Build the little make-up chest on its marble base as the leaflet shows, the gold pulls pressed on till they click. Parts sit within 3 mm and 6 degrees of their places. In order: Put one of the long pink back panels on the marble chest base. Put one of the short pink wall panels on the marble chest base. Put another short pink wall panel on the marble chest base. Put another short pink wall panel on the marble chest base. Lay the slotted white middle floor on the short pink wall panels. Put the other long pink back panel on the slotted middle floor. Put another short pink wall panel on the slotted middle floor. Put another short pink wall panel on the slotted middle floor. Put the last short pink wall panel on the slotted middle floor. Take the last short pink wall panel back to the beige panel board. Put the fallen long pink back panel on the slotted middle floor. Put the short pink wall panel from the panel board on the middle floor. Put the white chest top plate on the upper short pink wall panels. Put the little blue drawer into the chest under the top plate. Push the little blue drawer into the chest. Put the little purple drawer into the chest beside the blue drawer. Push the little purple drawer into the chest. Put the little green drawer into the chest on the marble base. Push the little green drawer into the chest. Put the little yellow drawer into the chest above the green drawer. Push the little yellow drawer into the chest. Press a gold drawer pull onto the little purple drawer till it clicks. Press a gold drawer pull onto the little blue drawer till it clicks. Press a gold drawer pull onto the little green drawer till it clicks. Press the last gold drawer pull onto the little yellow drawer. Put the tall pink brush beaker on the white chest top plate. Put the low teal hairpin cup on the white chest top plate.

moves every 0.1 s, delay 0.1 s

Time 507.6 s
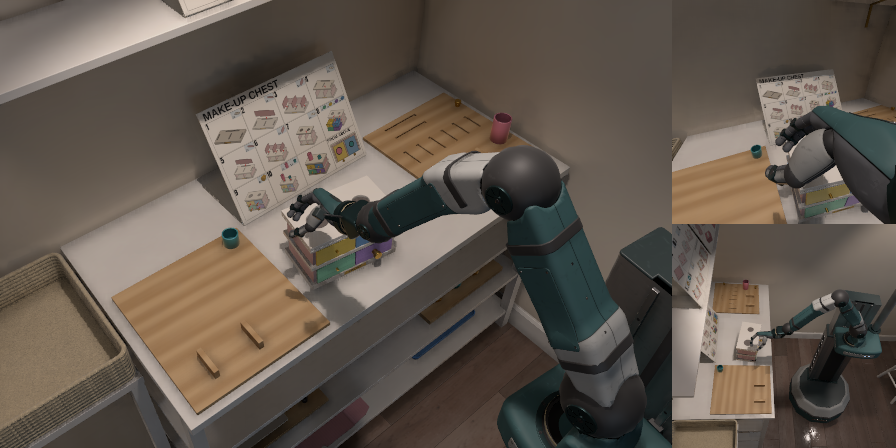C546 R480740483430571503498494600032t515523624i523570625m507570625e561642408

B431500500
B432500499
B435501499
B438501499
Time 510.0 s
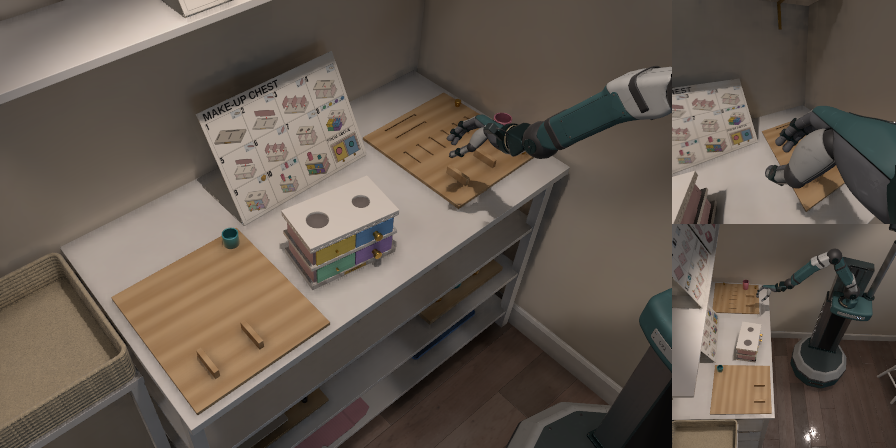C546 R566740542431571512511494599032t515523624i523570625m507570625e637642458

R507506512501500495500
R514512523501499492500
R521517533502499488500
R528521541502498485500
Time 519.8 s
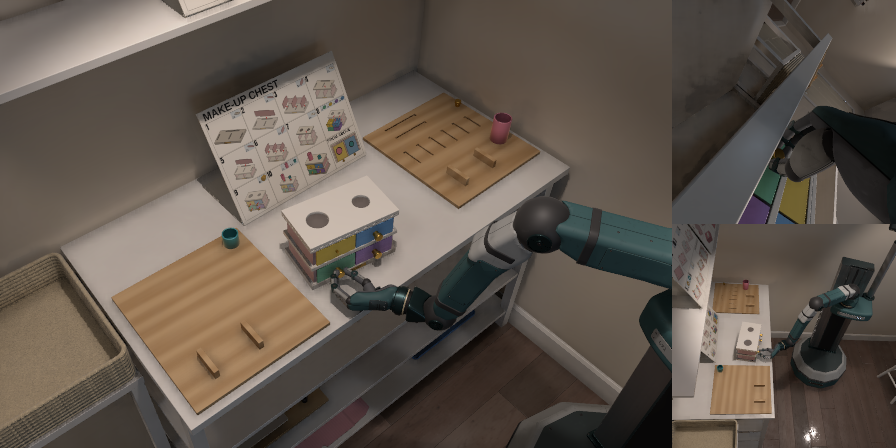C546 R502787485446500584416497446011t515534624i524561625m507559625e587703445

hold
R499500501i498492498
R499500502
R498500503500500500500
R498500504
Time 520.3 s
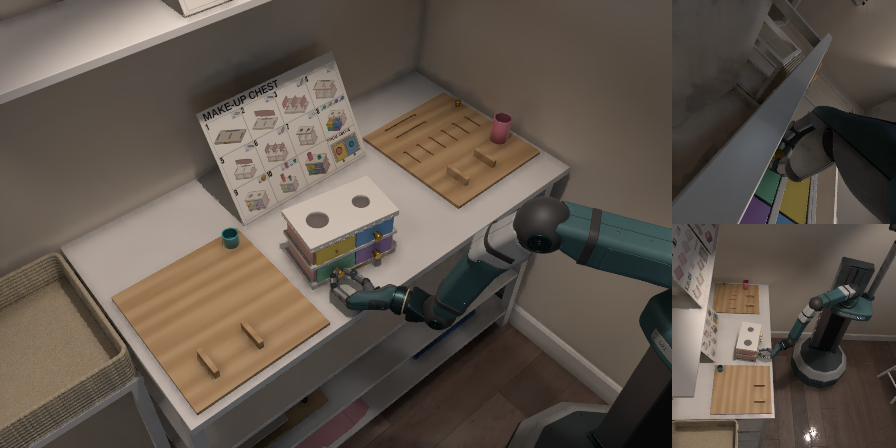C546 R502788486446500584416497446011t515534624i524561625m507559625e587703445

R498500504
R497500504500500500500
hold
hold
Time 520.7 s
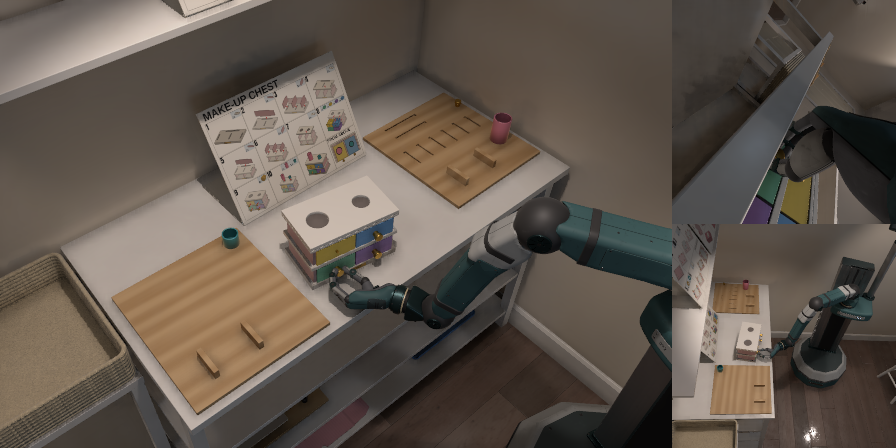C546 R501787486446500584416497446011t515534624i524561625m506559625e588704445

R500500500
R503500496
R503500495500499500500
R503500495
R502501497
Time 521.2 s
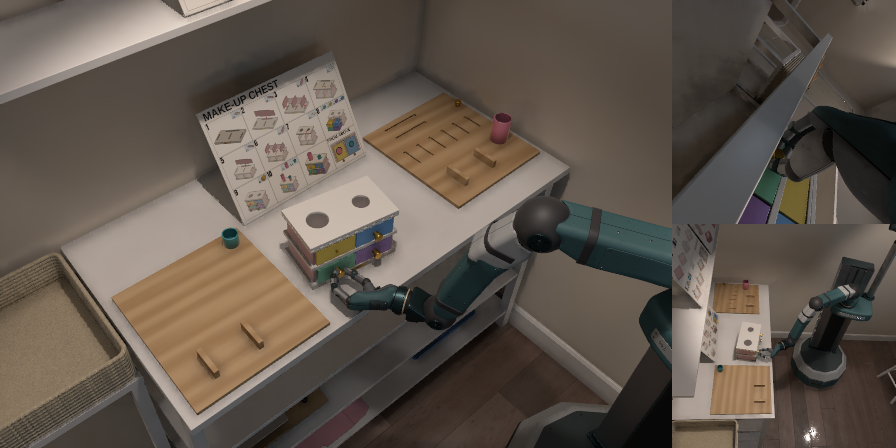C546 R502787485446500584416497446011t515534624i524561626m506559625e587703445

hold
R501500500
hold
R500500500
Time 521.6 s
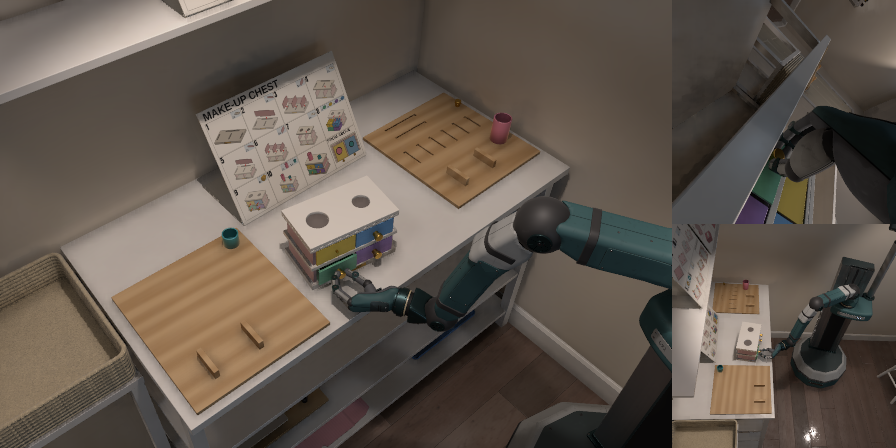C546 R502788485446500584416497446011t515534624i524561626m506559625e587703445

hold
R499500502
R497500504
R497501505500501500500
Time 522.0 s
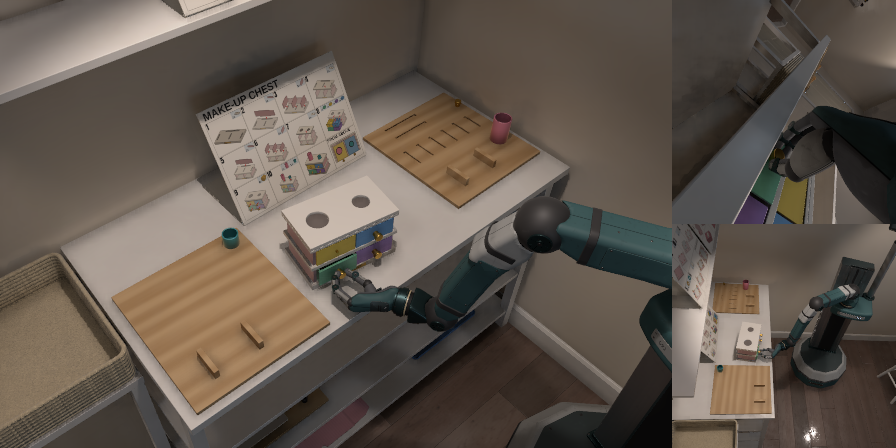C546 R502787485446500584416497446011t515534624i524561625m506559625e587703445

R497501505
hold
hold
Rt501511497i499494498m500495498
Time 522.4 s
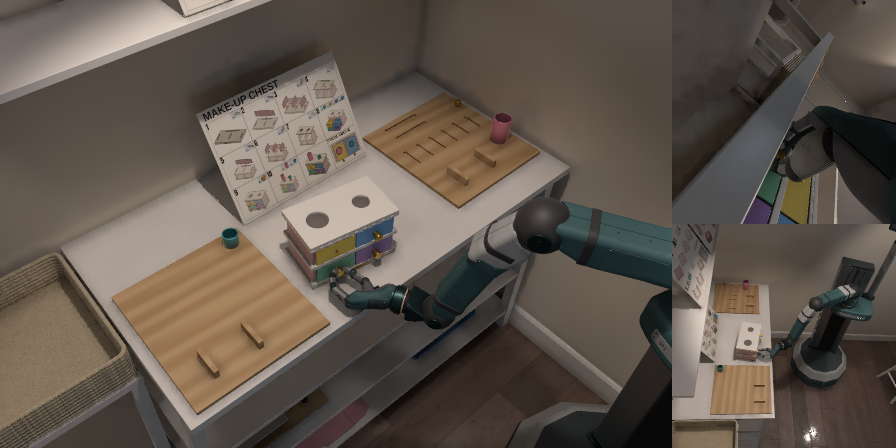C546 R501787486446500584416496446012t515533624i524561625m507559625e587704445

Rt500504499i500498499m500498499
Rt500499500i500501500m500501500
Rt500497500i500503500m500503500
Rt500495500i500505500m500505500
R500500501t500492500i500508500m500509500
Rt500494500i500505500m500509500
Rt500497500m500504500
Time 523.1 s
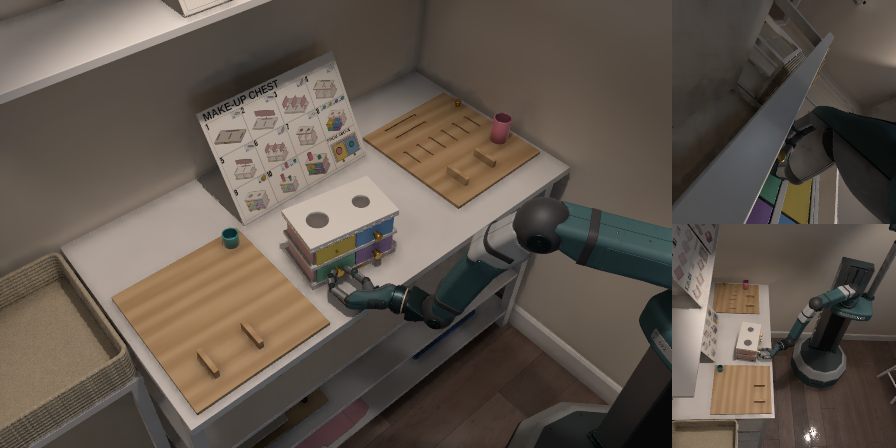C546 R501788487446500584416497446023t515528624i524566625m506565625e588704445

hold
hold
Rm500499500
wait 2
R504500493500499500500t500499500i500502500m500502500
R509499484500498500500
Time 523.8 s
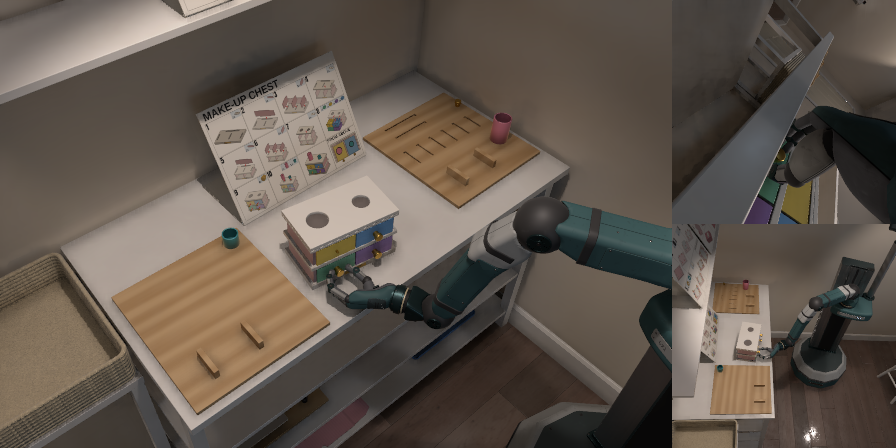C546 R501788487446500584416497446029t515525624i524569625m506568625e588704445

R510495474498497500500i500501500
R507490466496495499500
R498481459492494498500
R488472453487492497500
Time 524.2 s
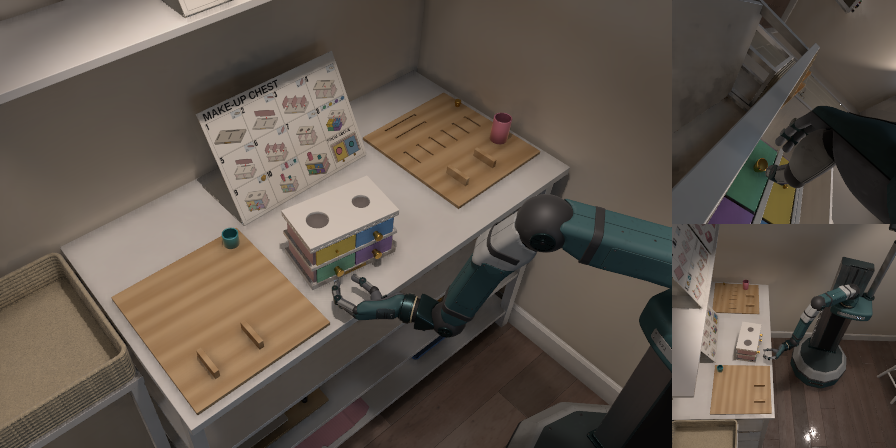C546 R505785476442503581419495442031t515524624i524570625m506570625e587698441

R485466447485492496500
R486463442484491495500
R487463440484492494500
R489463439484492494500
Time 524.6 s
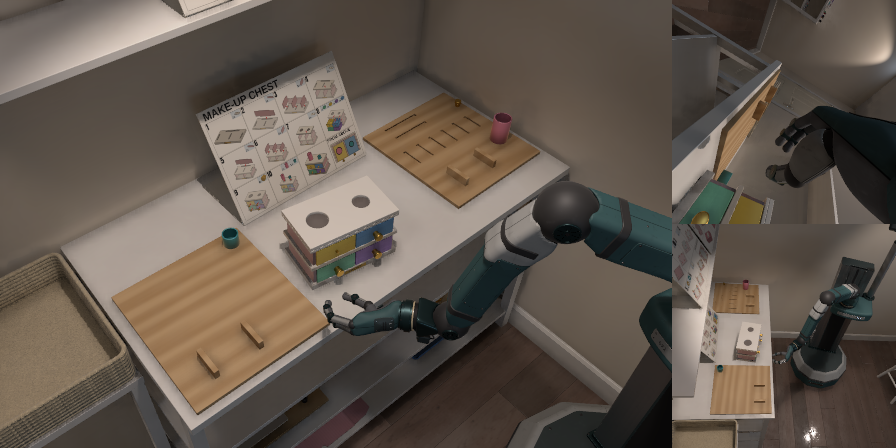C546 R499772453434523571426487435031t515524624i524570625m506570625e589679429

R492463438484493493500
R494463438485493492500
R497463438486494492500
R499463438486494492500
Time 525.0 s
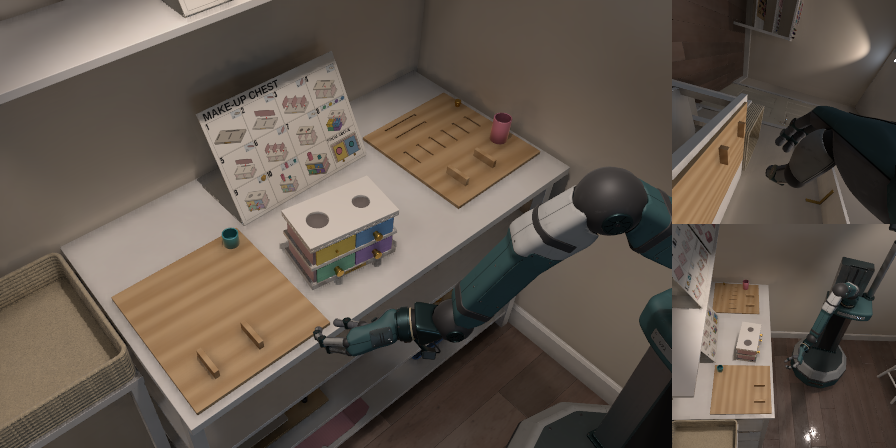C546 R495757426430546555431478431031t515524624i524570625m506570625e597661417

R501464439486495491500
R503467443487496491500
R504472453490496493500
R504477462493497494500
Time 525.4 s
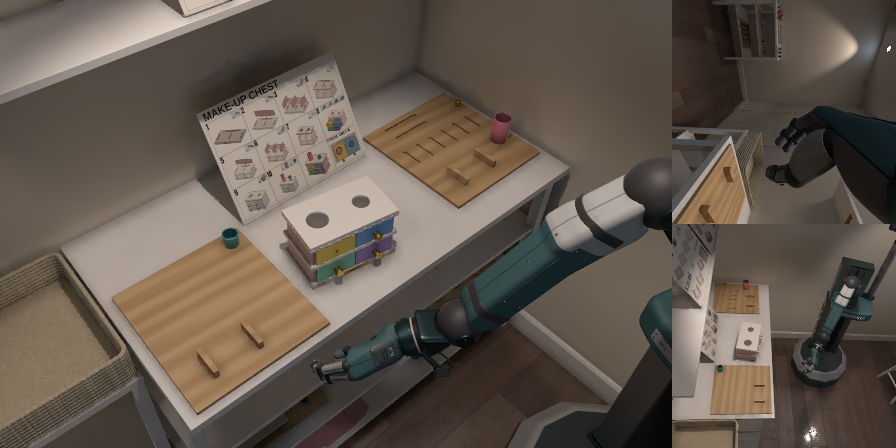C546 R496742399434564539433473431031t515524624i524570625m506570625e608649408

R503485473495498496500
R502491483496499498500
R501496492
hold
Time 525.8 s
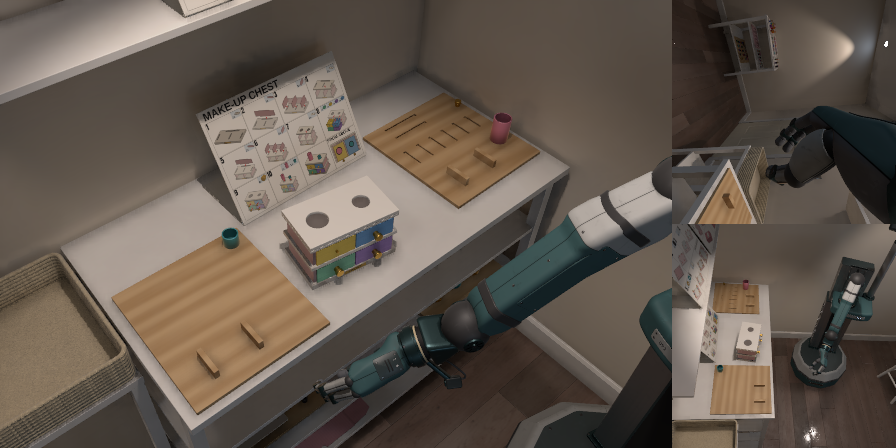C546 R498735387437571531434471431031t515524624i524570625m506570625e613645405

hold
hold
B500500498
B502500494
B504500487
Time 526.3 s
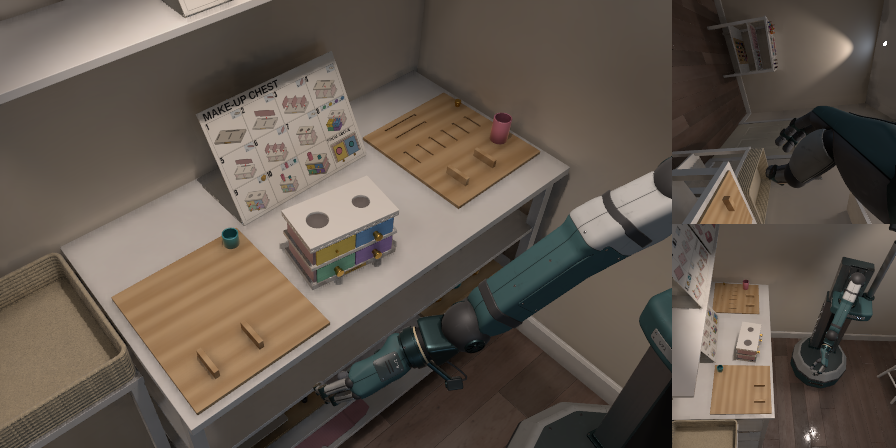C546 R498735387437571531434471431031t515524624i524570625m506570625e613645405

R499501500500500499500 B506500480
R499500501 B507500473
B509500467
R500500501 B511500460
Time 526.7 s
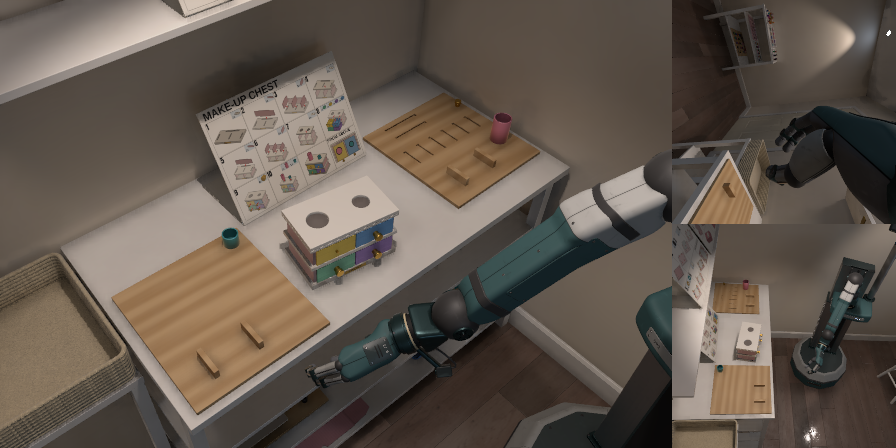C546 R494735396439572534429471435031t515524624i524570625m506570625e610645408

B512499454
B514499449
B516499445
B517499440
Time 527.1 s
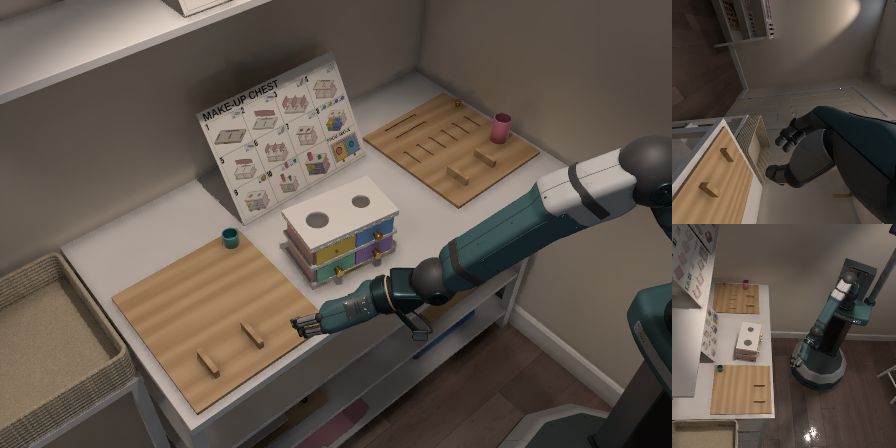C546 R487735421445572542421471446031t515524624i524570625m506570625e604645416

B518499435
R500500502 B519499431
B520499427
R500500501500500500500 B521498424
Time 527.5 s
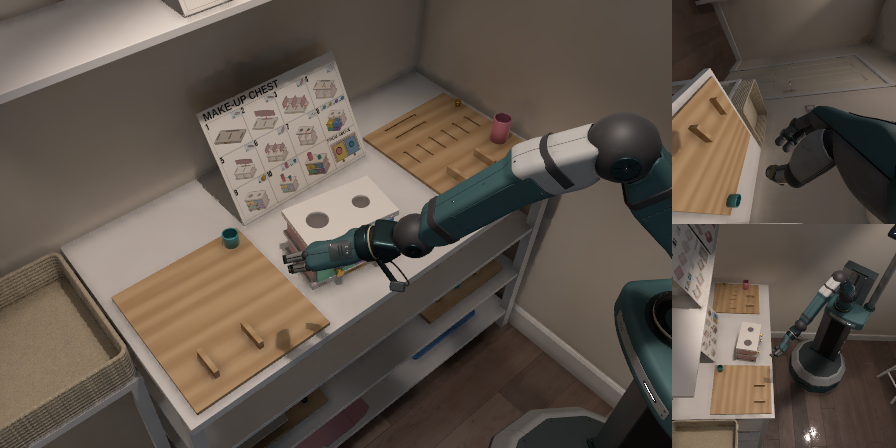C546 R483735456454572552412471462031t515524624i524570625m506570625e597645429

B522498422
B522498421
B522498419
B523498418
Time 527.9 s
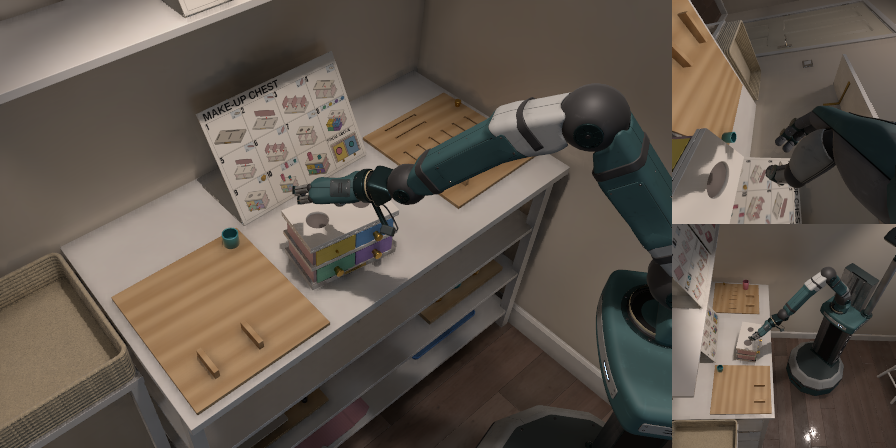C546 R488735500468572562405472485031t515524624i524570625m506570625e592645446

B523498418
B523498418
R501500500 B523498418
B522498421
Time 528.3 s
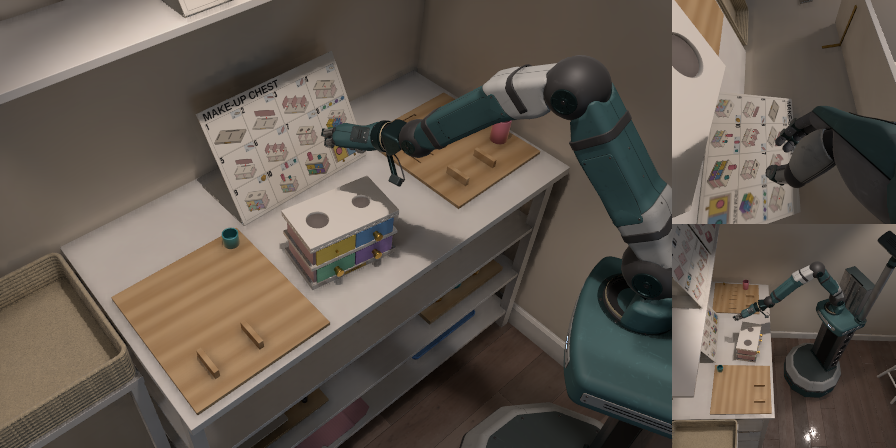C546 R505735543485572568405472509031t515524624i524570625m506570625e591645465

B521498423
B521498424
B520498428
B519498431
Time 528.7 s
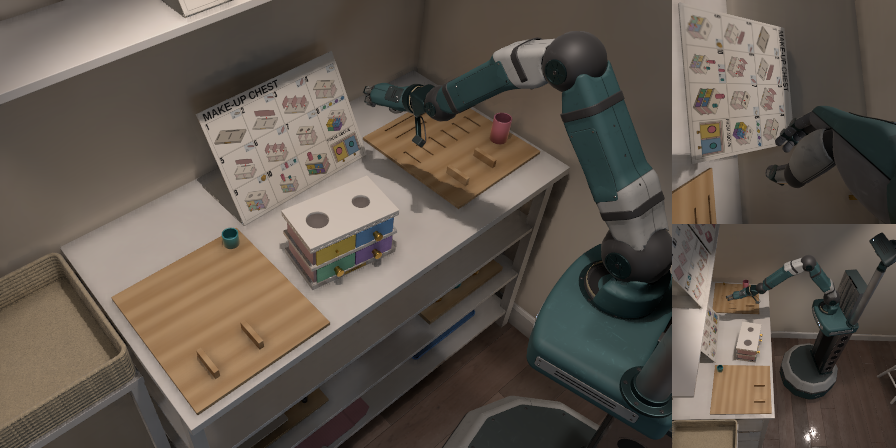C546 R530735579502572570410471532031t515524624i524570625m506570625e595645482

B518498436
B517498440
R500500500 B516499445
B514499449
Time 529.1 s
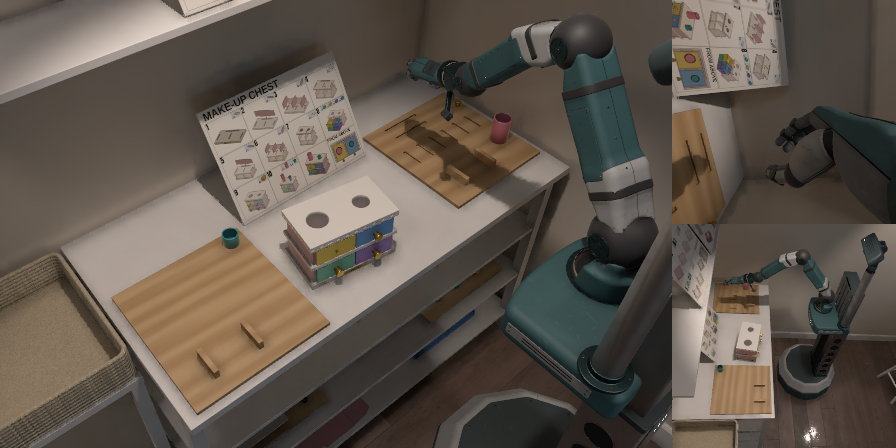C546 R558735604516572568418471550031t515524624i524570625m506570625e601645496

B512499454
R500499499 B511499459
B509499466
B507499472
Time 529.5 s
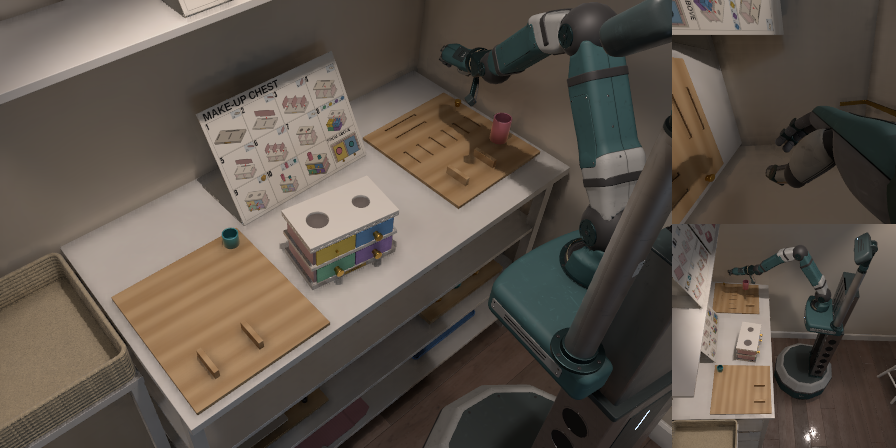C546 R579735618525572565426471561031t515524624i524570625m506570625e607645504

R500500500 B505499479
B504499485
R499500500 B502499491
B504499497
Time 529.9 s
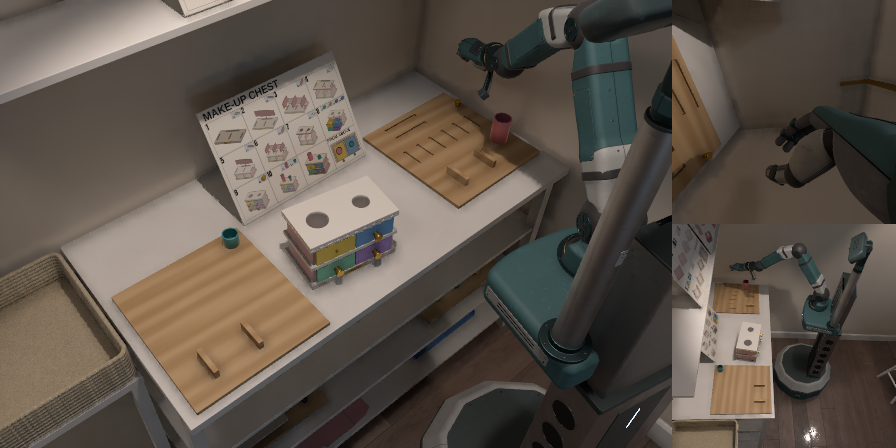C546 R590735623530572563430471566031t515524624i524570625m506570625e610645508

B513499499
B522499500
B522499505
B512499507
